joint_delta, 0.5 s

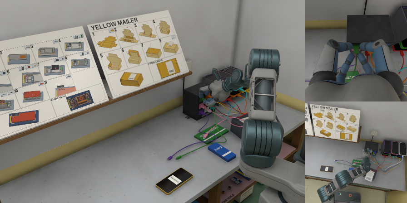R joints 79 64 37 96 -34 9 103, -221 -640 142, -5 -74 -67, -69 51 -52, 28, tips 0 -27 157, 28 0 158, 0 20 156, -20 0 156. Torso joints 578. Base. Camera 877 217 854, -57 -67 -47, -75 66 -1

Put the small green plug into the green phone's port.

R498512494514494494491505t500501500i498500500m500506501r493500502 B500500500
